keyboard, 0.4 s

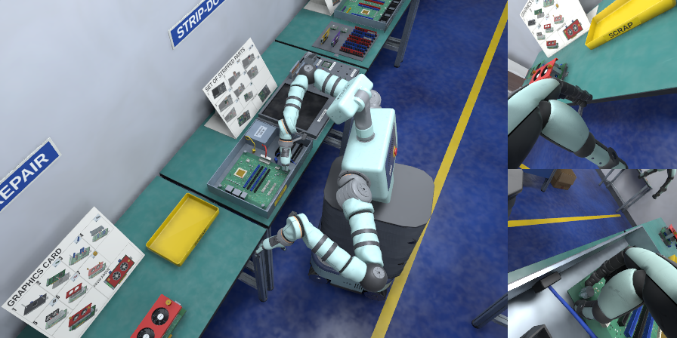R 57 1485 1092, 0 100 2, -20 2 -98, 11, tips 12 23 104, 14 56 106, 5 36 57. L -21 1399 651, 0 100 0, 98 0 18, 81, tips 13 10 103, 18 -89 104, 3 -90 105. Base. Camera 1511, -5 80 59, 100 6 0

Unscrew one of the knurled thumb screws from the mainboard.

R> f1 e42 middle 0 0 3
